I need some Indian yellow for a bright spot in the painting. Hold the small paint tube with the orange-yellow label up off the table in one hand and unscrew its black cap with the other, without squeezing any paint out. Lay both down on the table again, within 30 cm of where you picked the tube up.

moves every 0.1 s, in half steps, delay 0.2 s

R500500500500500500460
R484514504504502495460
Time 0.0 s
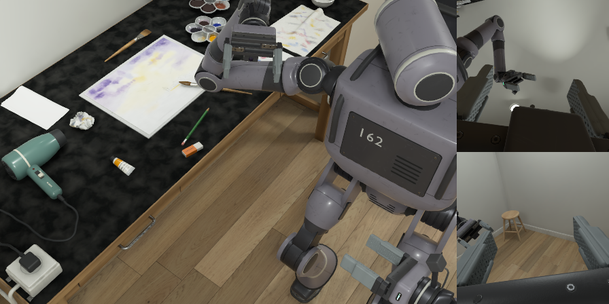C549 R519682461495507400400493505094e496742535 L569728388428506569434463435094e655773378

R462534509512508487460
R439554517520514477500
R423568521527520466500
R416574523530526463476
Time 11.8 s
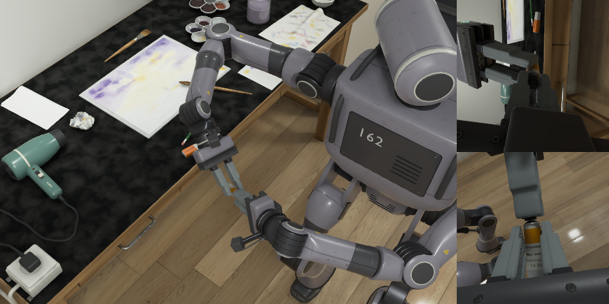C549 R512763447545565439416507445022e502728551 L512760443453538579517592466013e607759395

R498500499 L500498500550460417500
L500498500550460415500e499502504
L499498502550460415500
L502498501550458417500
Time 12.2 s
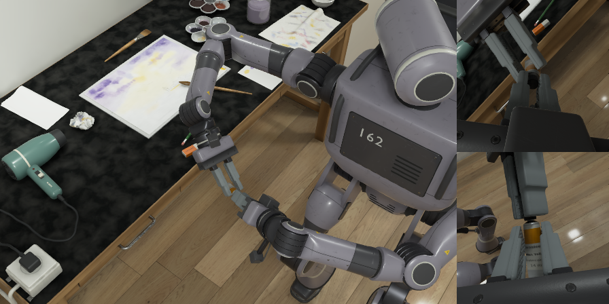C549 R512763447545565439416507446022e502728552 L512760443453538579579559518013e608758395

L500498500550458417500
L500500500550458417512
L500500500550460415500
L500500500546462422500
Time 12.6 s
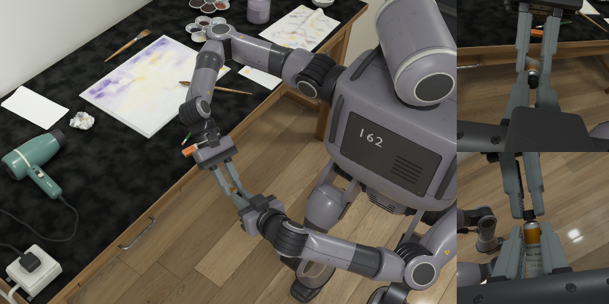C549 R512763447545565439416507446022e502728552 L512759443453538579583490555013e608758395

L500500500529476450500
hold
hold
hold
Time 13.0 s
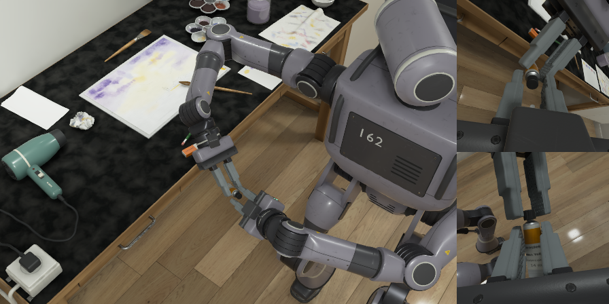C549 R512763447545565439416507446022e502728552 L512759443453538580554441560025e608758394

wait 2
L500500500480516534500
L501500498460532570500
L501500498453540582500e500506506
L501500498453540582500
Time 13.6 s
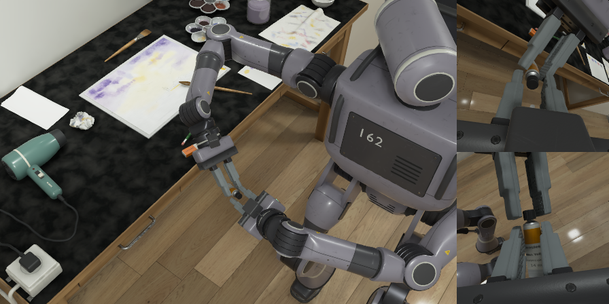C549 R512763447545565439416507446022e502728552 L512759443453538580568458560025e608758394

L500500500453540582500
L500500500451538581500
L500498500450538583500
L500498500452540584500
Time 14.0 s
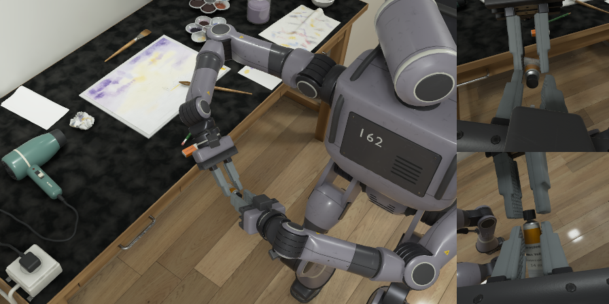C549 R512763447545565439416507446022e502728552 L512759443453538580588529538025e608759395

L501500498453540582500
L501500498451540581500
L500500500451540581500
L500500500453540582500e500504506
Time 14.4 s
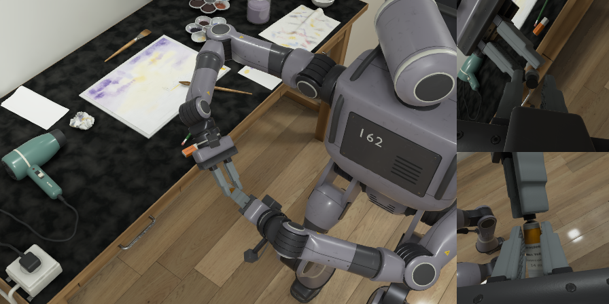C549 R512763447545565439416507446022e502728552 L512759443453538580562578500025e608759395

L502500501453540582500
L501500498453540582475
L501500498453540582500
L500500500456536577500
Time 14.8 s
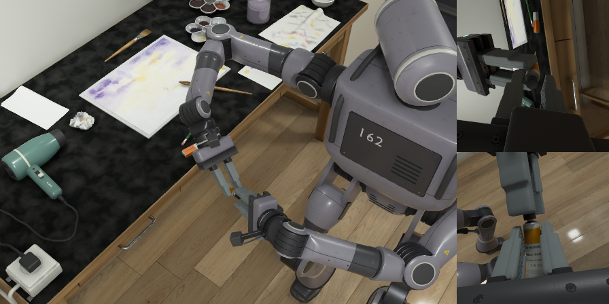C549 R512763447545565439416507446022e502728552 L513759443453538580492588453025e608759395

L500500500471522548500
L500500500489508517500
hold
hold
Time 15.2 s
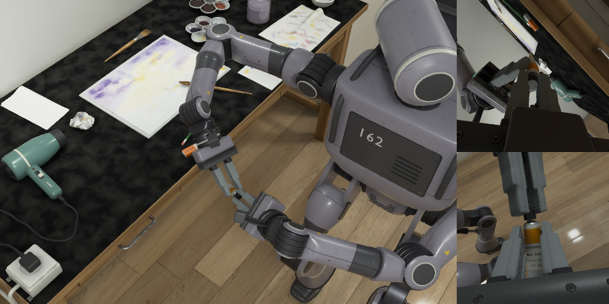C549 R512763447545565439416507446022e502728552 L513759443453538579447559440013e608759395

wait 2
L500500500521482465507
L500500500542466429500
L500500500550460417500e499502504
L500500500550460417500
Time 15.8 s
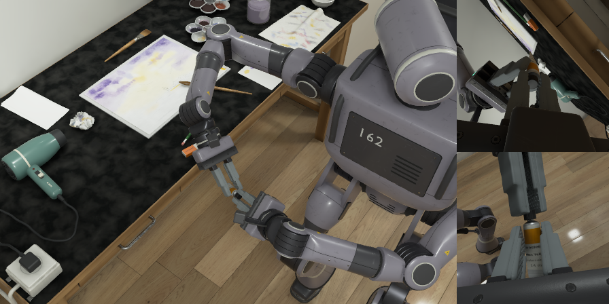C549 R512763447545565439416507446022e502728552 L513759443453538579449562440013e608759395

L500500500550460417500
L500500500549460414500
L500500500549458414500
L500500500548458416500
